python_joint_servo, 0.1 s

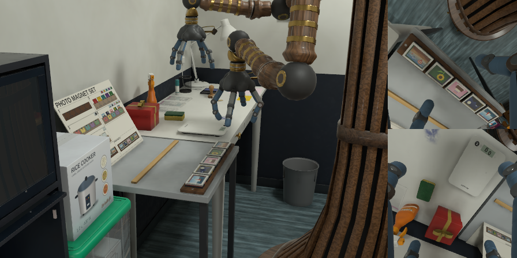R joints 34 52 -73 83 50 -99 -51, 745 -176 303, 0 0 -100, 0 100 0, 195, tips 0 -110 179, 109 0 179, 0 109 179, -109 0 179. L joints -68 -22 31 124 12 -104 56, 365 111 170, 0 0 -100, -97 -26 0, 110, tips 0 64 178, 146 0 158, 0 -65 179, -146 0 157. Torso joints 597. Base. Camera -343 1548 631, 50 -81 -30, -85 -53 0
right.servo_j([0.599, 0.915, -1.274, 1.440, 0.873, -1.720, -0.886])
right.gripper.move(0.195)
right.move_thumb(0.000, -0.110, 0.179)
right.move_index(0.109, 0.000, 0.179)
right.move_middle(0.000, 0.109, 0.179)
right.move_ring(-0.109, 0.000, 0.179)
left.servo_j([-1.184, -0.392, 0.546, 2.172, 0.203, -1.821, 0.984])
left.gripper.move(0.110)
left.move_thumb(0.000, 0.064, 0.178)
left.move_index(0.146, 0.000, 0.158)
left.move_middle(0.000, -0.065, 0.179)
left.move_ring(-0.146, 0.000, 0.157)
torso.move(0.597)
base.move(0.000, 0.000, 0.000)

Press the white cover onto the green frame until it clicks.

finish()
